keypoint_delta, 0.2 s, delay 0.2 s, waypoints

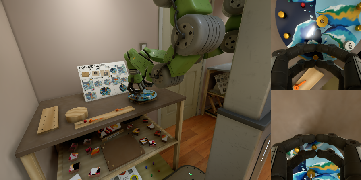R 87 306 917, 6 99 15, 92 0 -39, 0, tips 18 -8 131, 18 7 131, -18 8 131, -18 -7 131. L -7 306 770, 6 99 14, 92 0 -40, 0, tips 19 6 131, 18 -7 132, -18 -7 131, -18 7 131. Base. Camera 1211, -2 34 94, 100 5 0

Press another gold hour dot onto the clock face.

R496520502t500517486i500475478m500475478r500524478 L500520500500500500500500500t500498498i500505497m500502499r500499499 B500499500
